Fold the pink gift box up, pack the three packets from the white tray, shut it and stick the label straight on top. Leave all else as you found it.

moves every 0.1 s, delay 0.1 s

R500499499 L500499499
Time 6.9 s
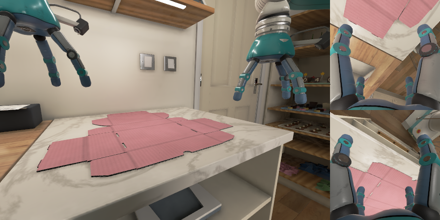C510 R558504331500600500403500474126t500427623i572500623m500572623r428500623e620463296 L448497307499600500597501526126t500573623i573500623m500427623r427500623e391460266 E484510

E510501
E534503
E567506
E598508
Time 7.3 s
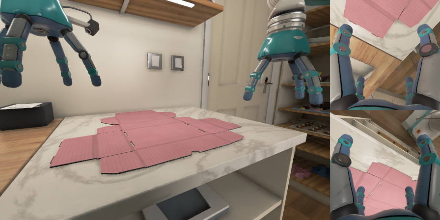C511 R566504326500600500402500482126t500427623i572500623m500572623r428500623e625463286 L454497311499600500598501518126t500573623i573500623m500427623r427500623e394460274 E489511

L500498499 E617509
R500498499 E619510
E604509
E574506
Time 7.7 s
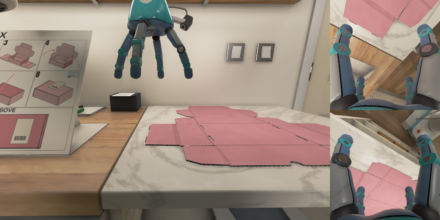C513 R605503283500600500405500530126t500427623i572500623m500572623r428500623e638462221 L499496322499600500595501470126t500573623i573500623m500427623r427500623e429459318 E517513

hold
hold
hold
hold
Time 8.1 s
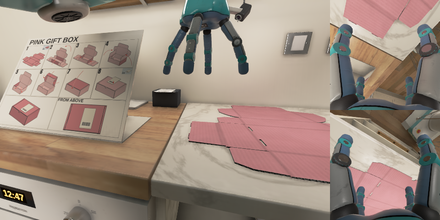C514 R614503262501600500412500548126t500427623i572500623m500572623r428500623e634462194 L517495320499600500588501452126t500573623i573500623m500427623r427500623e448459330 E528514

hold
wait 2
R473499508501500502500t500508500i492500500m500492500r508500500 L488498497498484499500t500492500i491500500m500509500r509500500e486488499
R447499516502499504500t500512500i488500500m500488500r512500500 L477498495496468499500t500488500i488500500m500512500r512500500e471486500
R438498519503499505500t500511500i489500500m500489500r511500500 L471497495496462498500t500489500i489500500m500511500r511500500
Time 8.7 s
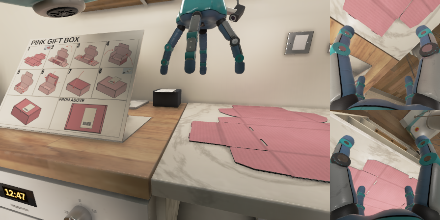C514 R602503266498600502412497547116t500435624i565500624m500565624r435500624e633462200 L513495319500600498597499474117t500565624i565500624m500435624r435500624e441456330 E528514

R442499518503499506500t500508499i490500499m500490499r510500499 L473498494495462498500t500491499i489500499m500511499r511500499
R446501516503499506500t500506500i490500500m500490500r510500500 L475498494495462499500t500494500i489500500m500511500r511500500
R450500515503499505500t500505500i489500500m500489500r511500500 L475498496495462499500t500495500i489500500m500511500r511500500
R455500513502499505500t500506500i488500500m500488500r512500500 L475498497495463499500t500495500i488500500m500512500r512500500
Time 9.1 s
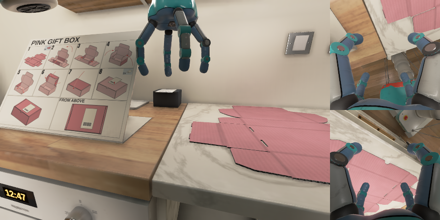C514 R578504274490599506412488546095t500444623i552500623m500552623r448500623e629464216 L501495317506600493595496532094t500556623i552500623m500448623r448500623e427455329 E528514

R461501512502499506500t500507500i489500500m500489500r511500500 L477499497495463499500t500493500i488500500m500512500r512500500
R469501511503499506500t500508500i489500500m500489500r511500500 L479499498496462499500t500492500i488500500m500512500r512500500
R476501509503499506500t500508500i488500500m500488500r512500500 L479498500495462499500t500491500i488500500m500512500r512500500
R484501506503499505500t500508500i488500500m500488500r512500500 L480498501494463499500t500491500i488500500m500512500r512500500
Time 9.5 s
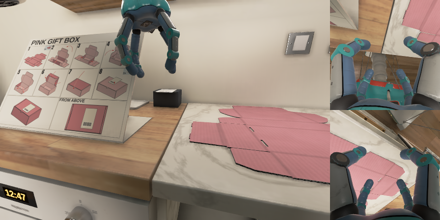C514 R564505279481598509413479544072t500454623i539500624m500539624r461500624e625467226 L492495317513599491562499578071t500546623i538500623m500462623r462500623e413453326 E528514

R491501504503500505500t500509500i487500500m500487500r513500500 L482499503493463500500t500490500i488500500m500512500r512500500
R495502503503500505500t500512500i487500500m500487500r513500500 L483501503490463501500t500488500i488500500m500513500r513500500
R497502502503500505500t500512500i487500500m500487500r513500500 L483503503488464501500t500488500i487500500m500513500r513500500
R497503502502500505500t500512500i487500500m500487500r513500500 L483505504488465501500t500488500i487500500m500513500r513500500
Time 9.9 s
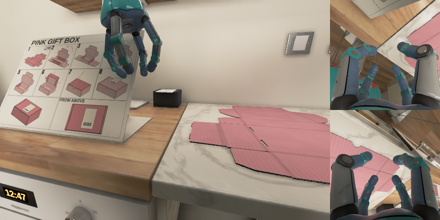C514 R561506281474596513414471543044t500467623i524500624m500524624r476500624e626470225 L484496319519597486511512599043t500532623i524500624m500477624r477500624e402453322 E528514

R498503502502500505500t500513499i487500499m500487499r513500499 L483506504488464500500t500487500i487500500m500513500r513500500
R498504502503500505500t500513500i493500499m500493499r507500499 L483508503487464500500t500487499i493500499m500507499r507500499
R498504502503500505500t500512500i494500499m500494499r506500499 L484509503487465501500t500487500i494500499m500505499r505500499
R499505502502500505500i498500499m500498499r502500499 L485510503487464501500t500497498i494500497m500506497r506500497
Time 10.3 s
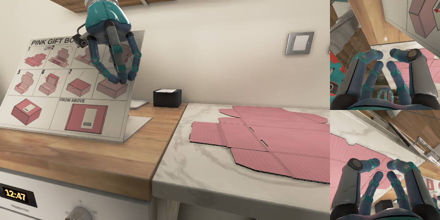C514 R560508282468593516416464541020t500481623i514500623m500514623r486500623e627472224 L478500320526595481464528589018t500519623i513500623m500487623r487500623e394454317 E528514

R500505502502500505500t500505497i488500495m500488495r512500495 L486511503488464501500t500492495i483500491m500517491r517500491
R500505501503500505500t500503500i499500500m500499500r501500500 L486511503488465501500t500498499i499500499m500501499r501500499
R500505501503500504500t500505498i494500497m500494497r506500497 L488511502489467500500t500491497i491500495m500509495r509500495
Rt500511494i487500491m500486491r513500491 L492507501493479500500t500486493i481500487m500520486r518500487
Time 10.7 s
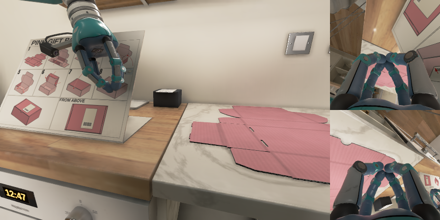C514 R560511284460590520420456540007t500488622i508500622m500509622r492500622e628477220 L472506322537591481422542546005t500511620i507500621m500492621r493500621e383455309 E528514

R499500500500500501500t500501500i500500501m500499500r500500501 Lt500483489i476500481m500525480r524500481
Rt500499501i500500501m500499500r500500501 Lt500503503i505500503m500496502r495500503
R500499499 Lt500505503i503500502m500498501r497500502
Rt500499500i500500501m500499500r500500501 L500498499t500503502i501500501m500500501r499500501
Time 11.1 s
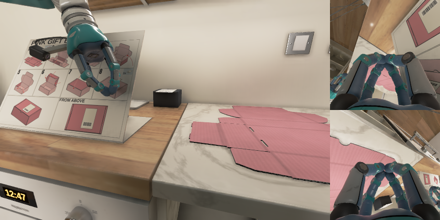C514 R560512284459589520420455540005t500490622i508500622m500508622r492500622e628478220 L471506322538591481419542540005t500509621i507500621m500491621r493500621e382455308 E528514

Rt500500501i503500501m500502501r497500501 Li501500500m500501500r499500500
R499498499t500500501i503500501m500502501r497500501 L500498499t500495498i493500496m500508496r507500496
L500497499t500500501i503500502m500499501r497500502
R499498499 Lt500499500i498500500m500503499r502500500
hold
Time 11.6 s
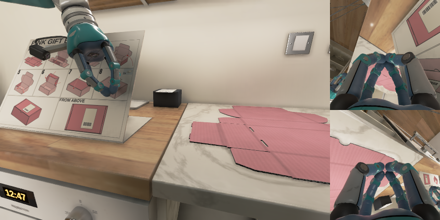C514 R560511284460589520420455540007t500489623i510500623m500510623r490500623e629477220 L471506322538591481419542540005t500510622i507500621m500491622r493500621e383455308 E528514

Lt500500501i503500501m500499501r497500501
Lm500498501
Lr497500501 B499500498
B494500491
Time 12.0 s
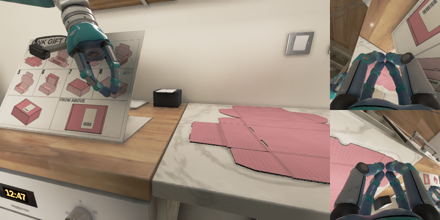C514 R559511284459589520420455540007t500489623i511500623m500510623r489500623e628477220 L471506322538591481419542540007t500510623i510500623m500490623r490500623e382455308 E528514

B488500479
R499498496 B481500466
R500498497 B475500455
L500498498 B470499444
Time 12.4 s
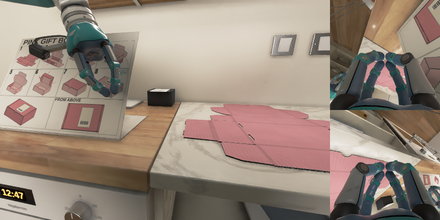C514 R560511283460589520420455540007t500489623i511500623m500510623r489500623e629477220 L471506322538591481419542540008t500510623i511500623m500489623r489500623e382455308 E528514

B465498434
R500499499 L501499500 B460498421
B457497410
B456496402
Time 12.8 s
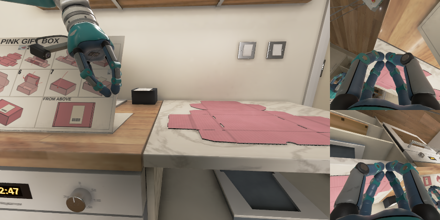C514 R560511283460589520420455540007t500489623i511500623m500510623r489500623e630477225 L472506322538591481419542540008t500510623i511500623m500489623r489500623e382455308 E528514

B456496396
R501499500 B456495395
B458493398
L500499500 B460492402
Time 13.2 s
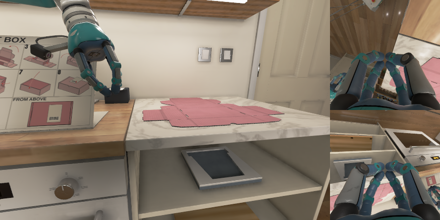C514 R560511283459589520420455540007t500489623i511500623m500510623r489500623e630477226 L472506322538591481419542540008t500510623i511500623m500489623r489500623e382455308 E528514

R500499500 B463490407
L500499500 B467489414
B472488423
R499499501 B478486432
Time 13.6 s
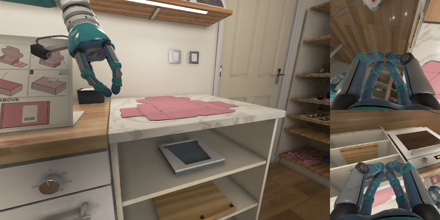C514 R560511283460589520420455540007t500489623i511500623m500510623r489500623e629478220 L472506322538591481419542540008t500510623i511500623m500489623r489500623e383455309 E528514

B484485443
L499499500 B490484455
L499499500 B498483467
R500499501 B507482475
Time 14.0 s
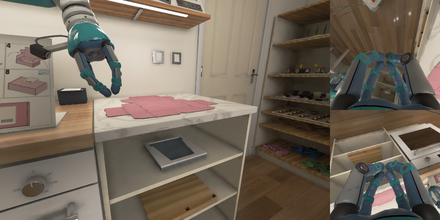C514 R560511283460589520420455540007t500489623i511500623m500510623r489500623e629478220 L472506322538591481419542541008t500510623i511500623m500489623r489500623e383455309 E528514

R501500502 B518482483
B529482488
B538482481
B546481471
